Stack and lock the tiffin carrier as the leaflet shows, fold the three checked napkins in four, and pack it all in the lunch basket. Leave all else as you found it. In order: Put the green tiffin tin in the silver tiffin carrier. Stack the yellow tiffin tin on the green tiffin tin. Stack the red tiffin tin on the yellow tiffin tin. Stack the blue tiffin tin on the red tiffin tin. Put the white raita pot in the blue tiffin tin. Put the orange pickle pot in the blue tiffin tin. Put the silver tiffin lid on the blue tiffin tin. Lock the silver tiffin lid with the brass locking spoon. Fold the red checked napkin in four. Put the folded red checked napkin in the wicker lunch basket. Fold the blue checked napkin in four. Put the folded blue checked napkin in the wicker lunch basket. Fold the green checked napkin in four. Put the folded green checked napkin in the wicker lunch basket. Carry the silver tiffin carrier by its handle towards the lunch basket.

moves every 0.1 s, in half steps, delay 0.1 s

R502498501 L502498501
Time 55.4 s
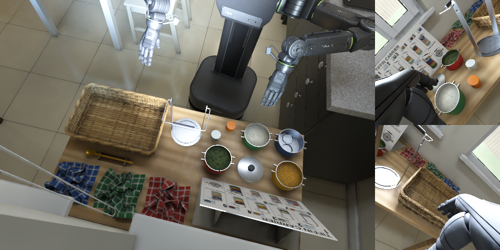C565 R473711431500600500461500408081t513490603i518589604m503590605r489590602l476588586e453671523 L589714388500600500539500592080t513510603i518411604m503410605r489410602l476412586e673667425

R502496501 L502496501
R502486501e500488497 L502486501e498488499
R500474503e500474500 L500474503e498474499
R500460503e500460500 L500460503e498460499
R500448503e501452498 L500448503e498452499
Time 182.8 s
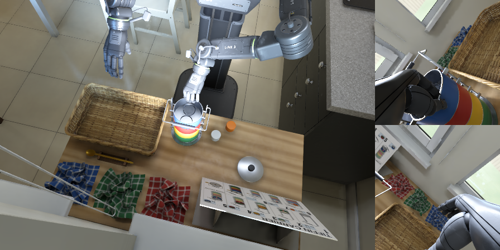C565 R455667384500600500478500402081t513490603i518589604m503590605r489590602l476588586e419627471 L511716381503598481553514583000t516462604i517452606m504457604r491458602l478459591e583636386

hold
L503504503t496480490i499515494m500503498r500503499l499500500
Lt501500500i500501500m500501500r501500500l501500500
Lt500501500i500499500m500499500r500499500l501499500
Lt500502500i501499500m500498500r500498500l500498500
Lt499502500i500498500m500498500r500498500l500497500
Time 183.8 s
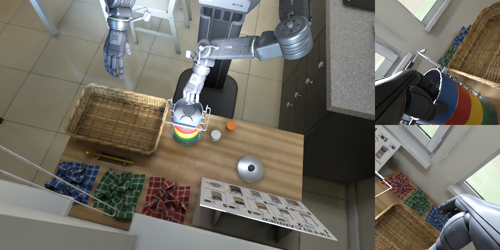C565 R455668384500600500478500402081t513490603i518589604m503590605r489590602l476588586e419627471 L511716381503598481553514583010t516470604i517445606m504449604r491451602l476450592e583636386

Li500498500r499492500l501493500
Lm499499500l500498500
Lt499501500i500502500
L502490501r500498500
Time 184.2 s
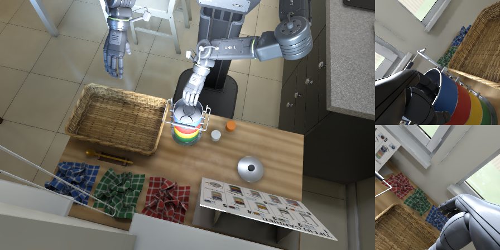C565 R455667384500600500478500402081t513490603i518589604m503590605r489590602l476588586e419627471 L511717381503598481553514583026t513480605i517441605m504442605r490442602l477439592e583636386

L503476500
L503464500e503472503
L503458503
L503464503
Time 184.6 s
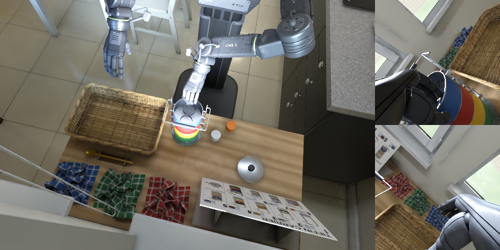C565 R455667384500600500478500402081t513490603i518589604m503590605r489590602l476588586e419627471 L511712381502598481553514583026t513480604i518441605m503442605r490441602l477439592e584632386

L502478501
hold
hold
hold
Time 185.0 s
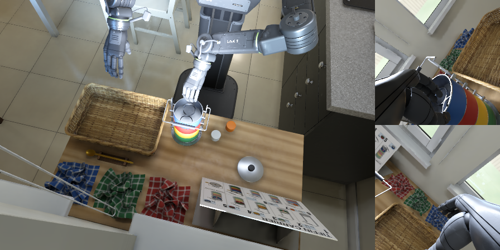C565 R455668384500600500478500402081t513490603i518589604m503590605r489590602l476588586e419627471 L511709381503598481553514583026t513480604i518441605m503442605r490441602l477439592e584630386

hold
L512494508
L523490517
L537484524
L548482527500502500500
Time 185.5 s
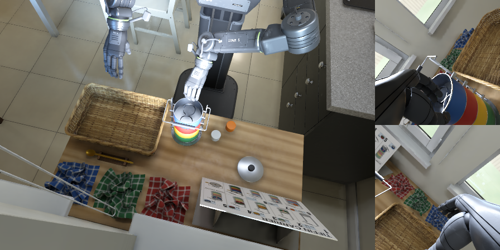C565 R455668384500600500478500402081t513490603i518589604m503590605r489590602l476588586e419627471 L513708382502598482553514583026t513480604i518441605m503442605r490441602l477439592e585630386

L560490519501510496500e548478499
L569500508502520491500e562478500
L575512498502528488500e574480502
L579518491503532487500
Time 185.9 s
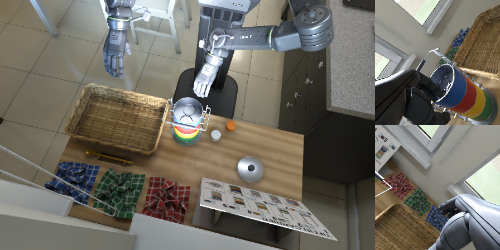C565 R455667384500600500478500402081t513490603i518589604m503590605r489590602l476588586e419627471 L523707385504598482560513579026t513480604i518441605m503442605r490441602l477439592e593627386

L580522486503534487500e596504508
L578524485504534485500e606524511
L571530481503534487500e606540514
L563534478503534487500e595546518
